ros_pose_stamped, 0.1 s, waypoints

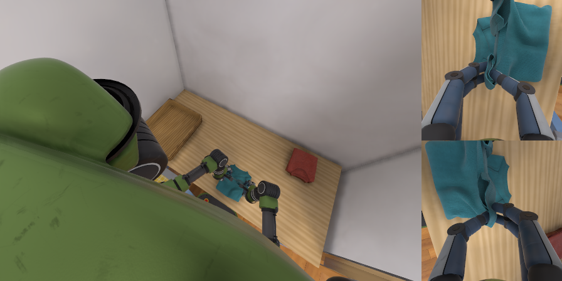R 323 -65 121, 38 30 -88, 92 -2 39, 0, tips 0 -4 142, 12 8 145, -12 9 144. L 326 66 122, 36 -32 -88, -92 2 -39, 0, tips 0 2 141, 12 -10 146, -12 -14 144. Base. Camera 84 35 1021, 38 25 -89, 55 -84 0
right_pose: {position: {x: 0.3227, y: -0.0648, z: 0.1215}, orientation: {x: 0.672, y: 0.698, z: 0.245, w: 0.035}}
right_gripper: {position: 0.0000}
right_thumb: {thumb_x: 0.0000, thumb_y: -0.0036, thumb_z: 0.1416}
right_index: {index_x: 0.0115, index_y: 0.0084, index_z: 0.1450}
right_middle: {middle_x: -0.0115, middle_y: 0.0088, middle_z: 0.1441}
left_pose: {position: {x: 0.3259, y: 0.0663, z: 0.1216}, orientation: {x: -0.654, y: 0.714, z: -0.248, w: 0.027}}
left_gripper: {position: 0.0000}
left_thumb: {thumb_x: 0.0000, thumb_y: 0.0021, thumb_z: 0.1415}
left_index: {index_x: 0.0115, index_y: -0.0104, index_z: 0.1460}
left_middle: {middle_x: -0.0115, middle_y: -0.0136, middle_z: 0.1444}
base: {forward: 0.0000, left: 0.0000, turn_left: 0.000}

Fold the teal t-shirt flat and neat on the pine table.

right_pose: {position: {x: 0.3331, y: -0.0654, z: 0.1089}, orientation: {x: 0.677, y: 0.698, z: 0.231, w: 0.019}}
right_gripper: {position: 0.0005}
right_thumb: {thumb_x: 0.0000, thumb_y: 0.0092, thumb_z: 0.1341}
right_index: {index_x: 0.0115, index_y: -0.0064, index_z: 0.1381}
right_middle: {middle_x: -0.0115, middle_y: -0.0010, middle_z: 0.1392}
left_pose: {position: {x: 0.3371, y: 0.0662, z: 0.1090}, orientation: {x: -0.659, y: 0.715, z: -0.232, w: 0.012}}
left_thumb: {thumb_x: 0.0000, thumb_y: -0.0111, thumb_z: 0.1340}
left_index: {index_x: 0.0115, index_y: 0.0074, index_z: 0.1379}
left_middle: {middle_x: -0.0115, middle_y: -0.0027, middle_z: 0.1402}
base: {forward: -0.0005, left: 0.0002, turn_left: 0.000}
